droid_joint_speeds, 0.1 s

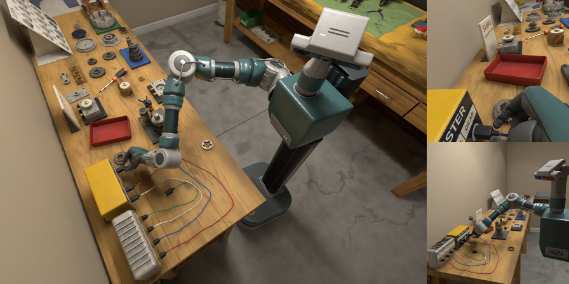R joints 102 20 -124 89 -132 86 4, 693 -126 59, 74 3 -67, 5 -100 0, 0, tips 12 40 123, 15 66 126, 7 44 68, -10 41 60, -22 40 55. Torso joints 658. Base. Camera 551 348 849, -24 -48 -85, -91 41 3

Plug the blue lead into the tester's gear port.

[0.00, 0.00, 0.00, 0.00, 0.00, 0.00, 0.00, 0.97, 0.009, -0.032, 0.000, 0.011, -0.024, -0.010, 0.000, 0.001, 0.010, 0.002, 0.000, 0.018, -0.003, 0.000, 0.010, 0.000, -0.002, -0.001, -0.01]
